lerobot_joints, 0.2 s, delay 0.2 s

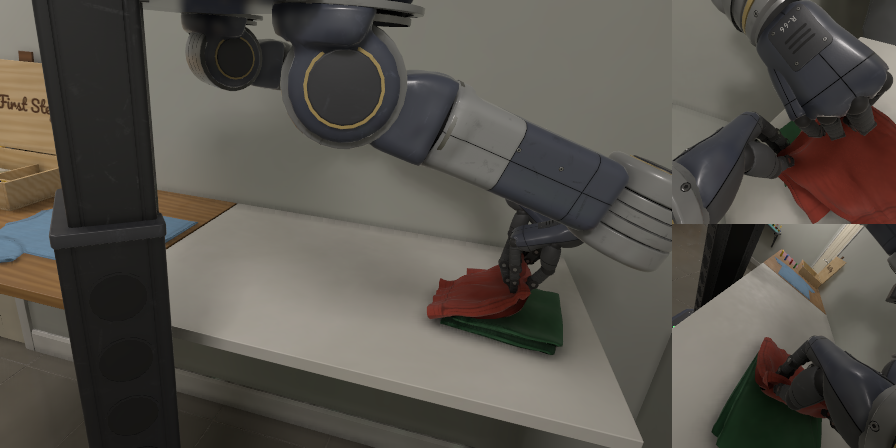R joints 27 72 -87 48 117 -95 -109, 494 -131 96, -9 10 -99, -63 77 13, 2, tips 14 33 124, 21 49 125, 8 51 127, -13 46 121, -28 49 109. L joints 5 83 -104 56 91 -46 1, 583 -59 96, -9 11 -99, -62 77 14, 1, tips 15 -37 125, 21 -54 126, 4 -53 127, -13 -47 122, -28 -49 109. Torso joints 589. Base. Camera -119 -584 462, 45 81 -37, 89 -46 7
{"right_j1.pos": 27.4, "right_j2.pos": 71.7, "right_j3.pos": -87.2, "right_j4.pos": 48.5, "right_j5.pos": 116.6, "right_j6.pos": -94.6, "right_j7.pos": -109.2, "right_grip.pos": 2, "right_thumb_x.pos": 13.8, "right_thumb_y.pos": 32.7, "right_thumb_z.pos": 123.8, "right_index_x.pos": 21.5, "right_index_y.pos": 48.8, "right_index_z.pos": 125.2, "right_middle_x.pos": 7.6, "right_middle_y.pos": 50.8, "right_middle_z.pos": 126.6, "right_ring_x.pos": -12.5, "right_ring_y.pos": 45.5, "right_ring_z.pos": 121.0, "right_little_x.pos": -27.8, "right_little_y.pos": 49.2, "right_little_z.pos": 109.3, "left_j1.pos": 5.3, "left_j2.pos": 83.0, "left_j3.pos": -103.6, "left_j4.pos": 56.5, "left_j5.pos": 91.2, "left_j6.pos": -45.5, "left_j7.pos": 0.8, "left_grip.pos": 1, "left_thumb_x.pos": 14.6, "left_thumb_y.pos": -37.4, "left_thumb_z.pos": 125.2, "left_index_x.pos": 21.4, "left_index_y.pos": -54.1, "left_index_z.pos": 126.3, "left_middle_x.pos": 4.5, "left_middle_y.pos": -52.9, "left_middle_z.pos": 126.9, "left_ring_x.pos": -12.6, "left_ring_y.pos": -47.1, "left_ring_z.pos": 121.9, "left_little_x.pos": -28.0, "left_little_y.pos": -49.1, "left_little_z.pos": 108.7, "t1.pos": 589.3, "forward.pos": 0.0, "left.pos": 0.0, "turn_left.pos": 0.0}

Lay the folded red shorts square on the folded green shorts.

{"right_j1.pos": 25.2, "right_j2.pos": 71.9, "right_j3.pos": -89.1, "right_j4.pos": 40.7, "right_j5.pos": 118.3, "right_j6.pos": -95.4, "right_j7.pos": -114.6, "right_grip.pos": 0, "right_thumb_x.pos": 19.6, "right_thumb_y.pos": 69.8, "right_thumb_z.pos": 106.6, "right_index_x.pos": 18.1, "right_index_y.pos": 27.1, "right_index_z.pos": 113.9, "right_middle_x.pos": 4.9, "right_middle_y.pos": 37.7, "right_middle_z.pos": 119.4, "right_ring_x.pos": -11.8, "right_ring_y.pos": 42.9, "right_ring_z.pos": 119.8, "right_little_x.pos": -27.8, "right_little_y.pos": 49.9, "right_little_z.pos": 109.3, "left_j1.pos": -0.4, "left_j2.pos": 80.8, "left_j3.pos": -103.2, "left_j4.pos": 47.1, "left_j5.pos": 94.1, "left_j6.pos": -45.3, "left_j7.pos": -4.5, "left_grip.pos": 0, "left_thumb_x.pos": 19.7, "left_thumb_y.pos": -78.4, "left_thumb_z.pos": 103.1, "left_index_x.pos": 18.7, "left_index_y.pos": -30.8, "left_index_z.pos": 115.2, "left_middle_x.pos": 4.6, "left_middle_y.pos": -38.7, "left_middle_z.pos": 119.2, "left_ring_x.pos": -12.5, "left_ring_y.pos": -46.8, "left_ring_z.pos": 121.7, "left_little_x.pos": -27.9, "left_little_y.pos": -49.0, "left_little_z.pos": 108.7, "t1.pos": 588.4, "forward.pos": -0.2, "left.pos": -0.2, "turn_left.pos": 0.0}
